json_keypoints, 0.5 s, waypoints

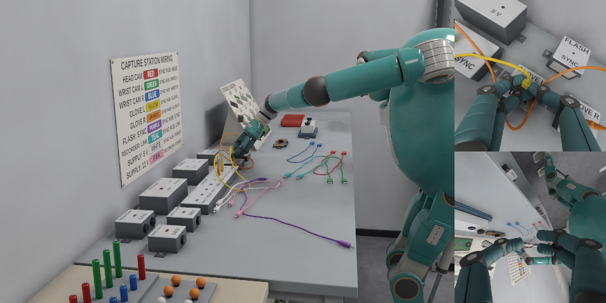R 236 -573 984, 12 74 -67, -90 37 24, 19, tips 0 -18 129, 12 17 131, -12 17 131. L 661 50 850, 60 25 -76, 50 -86 11, 0, tips 0 5 142, 12 -16 148, -12 0 142. Base. Camera 228 1692 1275, 26 -94 -24, -96 -26 -3
{"right": {"points": [220.9, -661.2, 1064.3, 253.2, -580.1, 979.7, 218.7, -565.7, 989.1], "thumb": [0.0, -18.5, 129.3], "index": [11.5, 17.1, 130.6], "middle": [-11.5, 17.3, 131.2]}, "left": {"points": [589.2, 20.1, 941.4, 666.2, 41.1, 851.2, 656.3, 58.3, 849.0], "thumb": [0.0, 5.0, 142.0], "index": [11.5, -16.0, 147.6], "middle": [-11.5, 0.5, 141.6]}, "base": [0.0, 0.0, 0.000]}

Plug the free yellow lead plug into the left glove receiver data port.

{"right": {"points": [297.4, -561.3, 1074.5, 319.8, -477.3, 989.7, 283.9, -467.0, 999.1], "thumb": [0.0, -18.4, 129.3], "index": [11.5, 17.4, 130.9], "middle": [-11.5, 16.9, 131.9]}, "left": {"points": [574.0, 15.7, 955.7, 657.2, 27.8, 867.5, 636.3, 63.8, 862.7], "thumb": [0.0, 18.8, 145.4], "index": [11.5, -18.0, 146.7], "middle": [-11.5, -20.7, 147.2]}, "base": [0.0, 0.8, 0.000]}
